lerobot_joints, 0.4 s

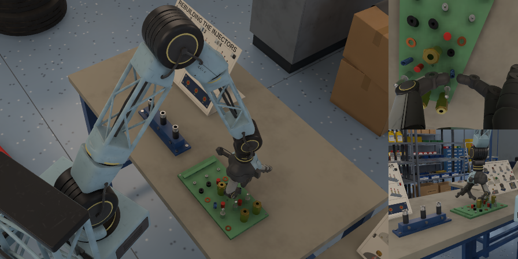R joints 19 30 -10 128 16 22 -39, 503 -234 37, 2 0 -100, 100 -7 2, 13, tips 0 -19 158, 30 124 157, 0 17 160, -30 124 157. Torso joints 524. Camera -392 -682 1434, 54 39 -74, 58 -81 0
{"j1.pos": 19.3, "j2.pos": 30.2, "j3.pos": -10.3, "j4.pos": 128.4, "j5.pos": 15.9, "j6.pos": 21.8, "j7.pos": -38.7, "grip.pos": 9, "thumb_x.pos": 0.0, "thumb_y.pos": -19.3, "thumb_z.pos": 158.2, "index_x.pos": 30.3, "index_y.pos": 124.4, "index_z.pos": 157.3, "middle_x.pos": 0.0, "middle_y.pos": 16.9, "middle_z.pos": 160.3, "ring_x.pos": -30.3, "ring_y.pos": 124.5, "ring_z.pos": 157.3, "t1.pos": 524.2}

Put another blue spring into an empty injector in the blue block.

{"j1.pos": 19.3, "j2.pos": 30.2, "j3.pos": -10.3, "j4.pos": 128.4, "j5.pos": 15.9, "j6.pos": 21.8, "j7.pos": -38.7, "grip.pos": 1, "thumb_x.pos": 0.0, "thumb_y.pos": -14.3, "thumb_z.pos": 158.2, "index_x.pos": 30.3, "index_y.pos": 124.4, "index_z.pos": 157.4, "middle_x.pos": 0.0, "middle_y.pos": 11.9, "middle_z.pos": 160.3, "ring_x.pos": -30.3, "ring_y.pos": 124.4, "ring_z.pos": 157.4, "t1.pos": 524.2}
